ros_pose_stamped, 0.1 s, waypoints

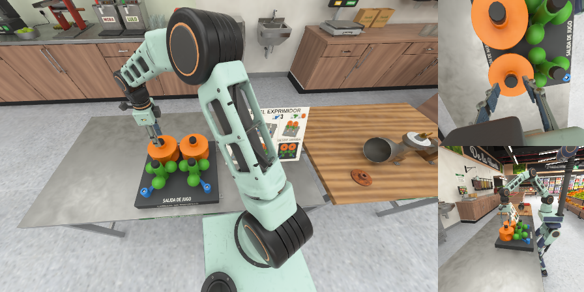R 473 350 153, 0 2 -100, -100 -2 0, 62. Base. Camera -5 126 671, 60 -8 -80, -13 -99 0
pose: {position: {x: 0.4725, y: 0.3501, z: 0.1533}, orientation: {x: -0.715, y: 0.699, z: 0.008, w: 0.007}}
gripper: {position: 0.0619}
base: {forward: 0.0000, left: 0.0000, turn_left: 0.000}

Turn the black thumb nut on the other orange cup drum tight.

pose: {position: {x: 0.4584, y: 0.3376, z: 0.2003}, orientation: {x: -0.808, y: 0.587, z: -0.009, w: 0.041}}
gripper: {position: 0.1002}
base: {forward: 0.0002, left: -0.0003, turn_left: 0.000}
